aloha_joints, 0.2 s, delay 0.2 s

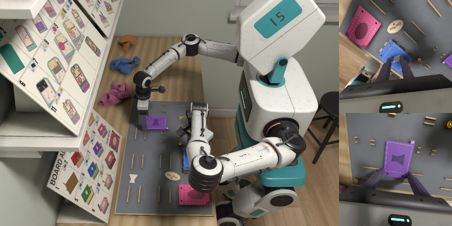R joints 91 24 -99 74 92 -82 49, 550 -139 829, 0 -1 -100, -1 100 -1, 88. L joints 101 30 -101 125 95 -80 -37, 324 82 871, 0 0 -100, 75 -66 0, 32. Torso joints 304. Base. Camera 417 828 1863, 1 -70 -71, -100 -2 1
[1.764, 0.522, -1.757, 2.185, 1.656, -1.401, -0.654, 0.25, 1.580, 0.423, -1.722, 1.289, 1.614, -1.434, 0.850, 0.68, 0.304, 0.000, 0.000, 0.000]

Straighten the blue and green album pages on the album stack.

[1.786, 0.603, -1.787, 2.230, 1.652, -1.388, -0.083, 0.77, 1.580, 0.422, -1.723, 1.289, 1.613, -1.434, 0.851, 0.60, 0.304, 0.000, 0.000, 0.000]
